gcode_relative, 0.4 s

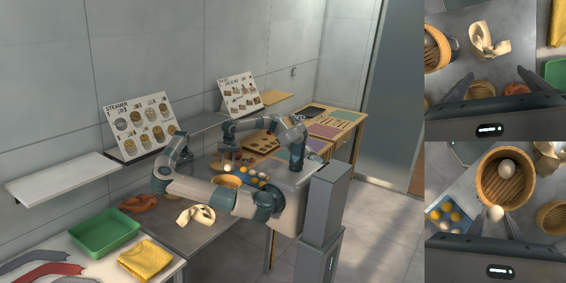R 547 -121 183, 0 -1 -100, 68 73 0, 48. L 595 209 205, 0 0 -100, 0 100 0, 128. Base. Camera -549 1257 1126, 61 -68 -40, -74 -67 1

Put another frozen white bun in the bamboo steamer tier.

T1 G91 G1 X-10.4 Y26.0 Z-17.4 A0.0 B0.0 C0.0 S48.1
T2 G91 G1 X-0.1 Y0.9 Z-0.1
